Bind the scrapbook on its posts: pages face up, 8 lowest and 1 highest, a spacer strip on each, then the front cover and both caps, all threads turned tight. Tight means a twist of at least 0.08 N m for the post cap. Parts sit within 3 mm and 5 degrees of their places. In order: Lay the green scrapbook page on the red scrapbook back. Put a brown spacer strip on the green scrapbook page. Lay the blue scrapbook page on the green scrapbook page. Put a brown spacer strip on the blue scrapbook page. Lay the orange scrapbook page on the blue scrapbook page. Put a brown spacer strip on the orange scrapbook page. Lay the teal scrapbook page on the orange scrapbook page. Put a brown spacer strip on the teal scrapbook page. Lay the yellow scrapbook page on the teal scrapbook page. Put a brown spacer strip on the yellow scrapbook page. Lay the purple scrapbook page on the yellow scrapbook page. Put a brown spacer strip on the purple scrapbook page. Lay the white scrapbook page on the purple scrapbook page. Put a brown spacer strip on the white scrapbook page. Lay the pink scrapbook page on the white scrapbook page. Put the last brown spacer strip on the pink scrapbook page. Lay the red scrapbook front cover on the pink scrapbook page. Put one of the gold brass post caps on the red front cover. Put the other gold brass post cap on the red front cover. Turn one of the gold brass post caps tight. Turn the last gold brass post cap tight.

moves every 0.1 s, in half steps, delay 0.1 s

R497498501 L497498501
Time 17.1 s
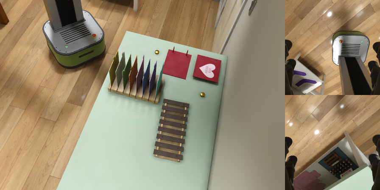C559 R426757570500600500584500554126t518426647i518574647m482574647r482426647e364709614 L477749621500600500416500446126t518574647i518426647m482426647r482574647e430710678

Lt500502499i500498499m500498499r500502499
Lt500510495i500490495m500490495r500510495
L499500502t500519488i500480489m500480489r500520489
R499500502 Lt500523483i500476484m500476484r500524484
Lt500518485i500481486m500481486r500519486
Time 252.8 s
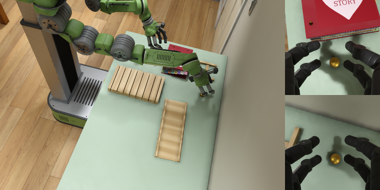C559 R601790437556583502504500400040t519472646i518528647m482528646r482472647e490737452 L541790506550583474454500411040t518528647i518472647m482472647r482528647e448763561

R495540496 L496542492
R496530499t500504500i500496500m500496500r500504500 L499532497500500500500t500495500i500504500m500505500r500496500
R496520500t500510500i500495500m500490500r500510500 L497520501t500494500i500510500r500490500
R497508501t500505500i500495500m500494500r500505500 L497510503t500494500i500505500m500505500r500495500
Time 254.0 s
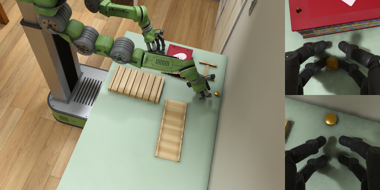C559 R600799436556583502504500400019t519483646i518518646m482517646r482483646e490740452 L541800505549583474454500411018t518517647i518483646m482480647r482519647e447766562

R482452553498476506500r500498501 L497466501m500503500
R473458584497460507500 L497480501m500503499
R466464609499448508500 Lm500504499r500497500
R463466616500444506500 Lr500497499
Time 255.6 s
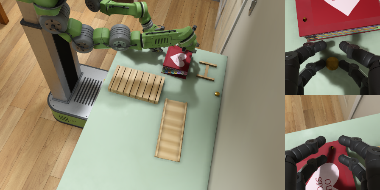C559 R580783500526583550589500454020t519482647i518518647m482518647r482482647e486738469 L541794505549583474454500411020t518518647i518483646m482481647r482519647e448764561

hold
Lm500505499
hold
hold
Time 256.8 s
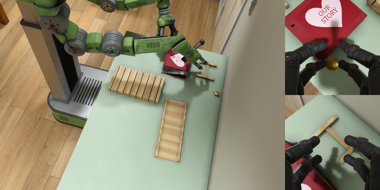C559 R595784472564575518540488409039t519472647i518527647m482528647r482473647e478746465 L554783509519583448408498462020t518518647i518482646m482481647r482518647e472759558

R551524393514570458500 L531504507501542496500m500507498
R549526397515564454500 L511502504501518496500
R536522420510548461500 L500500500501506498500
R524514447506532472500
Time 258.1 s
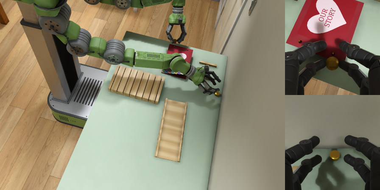C559 R611791440587542475472500404040t519472647i518528647m482528647r482472647e480757463 L562784511502583444400500495020t518518647i518482646m482482647r482519647e487753557

L497504480m500507497
L496508475
L497506480
L497506490
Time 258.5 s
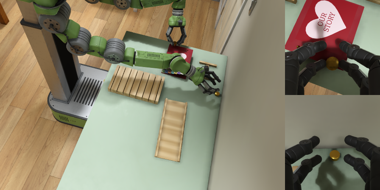C559 R611791440587542475472500404040t519472647i518528647m482528647r482472647e480755463 L562785507502583444400500495020t518518647i518482646m482482646r482519647e487752556

L498506499
L497506501r500492497
L498506499
L498504499
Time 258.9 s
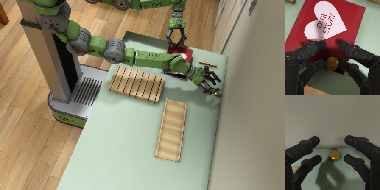C559 R611791440587542475472500404040t519472647i518528647m482528647r482472647e480755463 L562787506502583444400500495020t518518647i518482646m482482646r482519647e487753555

L498502499t500505500i500494500m500502498r500498498
Lt500510500i500490501m500496499r500504499
Li500491500m500494499r500506499
L497498501i500494500m500493500r500507499
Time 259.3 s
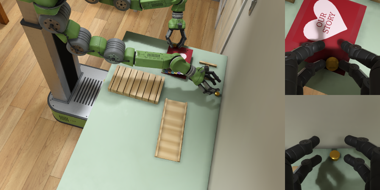C559 R611791440587542475472500404040t519472647i518528647m482528647r482472647e480755463 L562788505502583444400500495029t518523647i518478646m482480646r482520646e487754555

Lm500494501r500506501
Lm500496501r500504501
hold
Lr500501501
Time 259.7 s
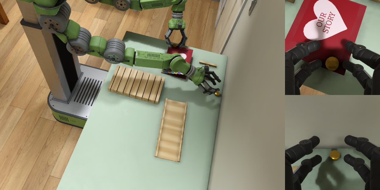C559 R611791440587542475472500404040t519472647i518528647m482528647r482472647e480755463 L562788505502583444400500495040t518528647i518472647m482473646r482528647e487754555

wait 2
R503504497 L498486499
R509512493 L498474499
R517520489 L498466499
R521526489503500499500 L497464501
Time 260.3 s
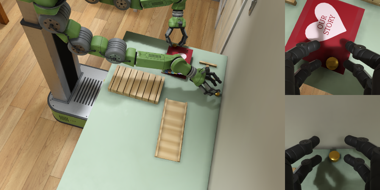C559 R613793439587542475472499404040t519472647i518528647m482528647r482472647e481754463 L562784505502583444400500495040t518528647i518472647m482473646r482528647e487752555

R519522490 L497474501
R511516493500500500500
R508512496
R504508500
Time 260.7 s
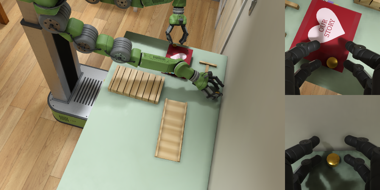C559 R617798437587542475472500404040t519472647i518528647m482528647r482472647e488751461 L562780506502583444400500495040t518528647i518472647m482473646r482528647e488750555

R500504500
hold
hold
Rt500504500i500497500m500497500r500503500
R496498499t500509500i500491500m500491500r500509500
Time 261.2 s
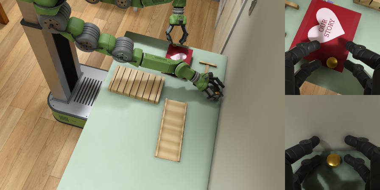C559 R618799437587542475472500404040t519472647i518528647m482528647r482472647e490750461 L562780506502583444400500495040t518528647i518472647m482473646r482528647e488750555

Rt500504499i500497499m500497499r500503499
Rt500505498i500492498m500492498r500508498
R496496500t500503500i500497500m500498500r500503500
Rt500504501i500496501m500497501r500504501
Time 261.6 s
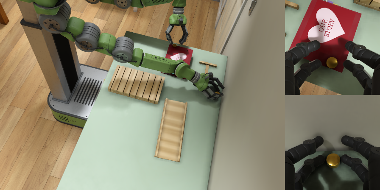C559 R618800437587542475472500404027t519479646i518522646m482522646r482478646e490749461 L562780506502583444400500495040t518528647i518472647m482473646r482528647e488750555

Rt500503501i500497501m500497501r500503501
Rt500501500i500499500m500498500r500501500
Rt500503499i500495498m500495498r500505498
Rt500506497i500491496m500490496r500510496
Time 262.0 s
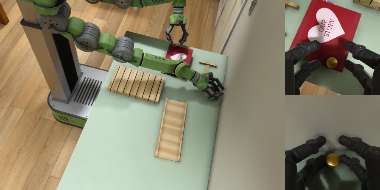C559 R618799437587542475472500404019t519483647i518518647m482520647r482481647e490749461 L562780506502583444400500495040t518528647i518472647m482473646r482528647e488750555

Rt500507497i500490496m500489496r500512496
Rr500511496 L498498499
Ri500497499
hold
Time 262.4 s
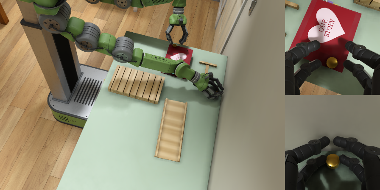C559 R618800437587542475472500404003t519489644i518508643m482518646r482482646e490749461 L562780506502583444400500495040t518528647i518472647m482473646r482528647e488750555

hold
hold
Rt500499500
hold
R494494500
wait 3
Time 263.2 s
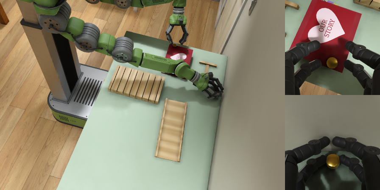C559 R618799437587542475472500404003t519489644i518508643m482518646r482482646e490750461 L562780506502583444400500495040t518528647i518472647m482473646r482528647e488750555

R491496501
R486496503
R474496507
R462496509
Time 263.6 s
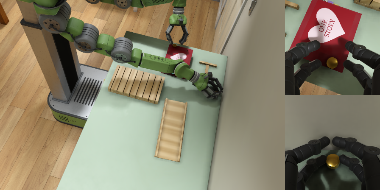C559 R617799438587542475472500404003t519489644i518508643m482518646r482482646e488751461 L562780505502583444400500495040t518528647i518472647m482473646r482528647e488750555

R455498513
R452496514
R455498511
R462500509
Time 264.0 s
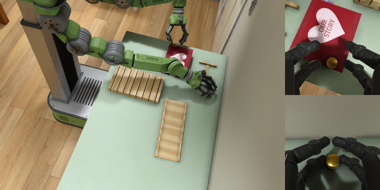C559 R608799440587542475472500404003t519489644i518508643m482518646r482482646e477759463 L562780506502583444400500495040t518528647i518472647m482473646r482528647e488750555

R474500507t500496501i500505502m500495498r500505498
R483500504t500489503i500514504m500503500r500497500
Rt500485503i500519504m500509501r500491501
Rt500487502i500516502m500509501r500490501
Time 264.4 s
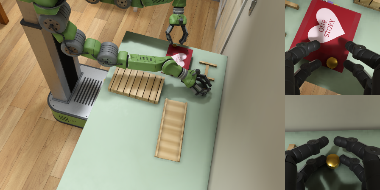C559 R602799442587542475472500404012t519485645i518512644m482519646r482481646e471763464 L562780505502583444400500495040t518528647i518472647m482473646r482528647e488750555

Rr500492500
Ri500504500m500503500r500496500
hold
hold
